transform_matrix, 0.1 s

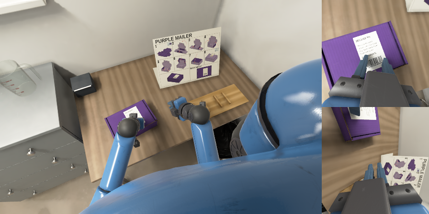R 424 -242 944, 71 8 -69, 69 8 72, 13. L 453 -58 868, 49 -21 -85, -40 -92 -1, 43. Base. Camera 90 -28 1599, 46 -21 -86, -42 -91 0
right matrix: -0.113 0.690 0.715 0.424 0.994 0.077 0.082 -0.242 0.002 0.720 -0.694 0.944; gripper: 0.013
left matrix: 0.775 -0.401 0.487 0.453 -0.343 -0.916 -0.209 -0.058 0.530 -0.005 -0.848 0.868; gripper: 0.043
base: 0.000 0.000 0.000

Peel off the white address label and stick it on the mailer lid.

right matrix: -0.113 0.691 0.714 0.425 0.994 0.077 0.082 -0.243 0.002 0.719 -0.695 0.944; gripper: 0.053
left matrix: 0.774 -0.401 0.490 0.453 -0.340 -0.916 -0.212 -0.031 0.534 -0.003 -0.846 0.904; gripper: 0.060
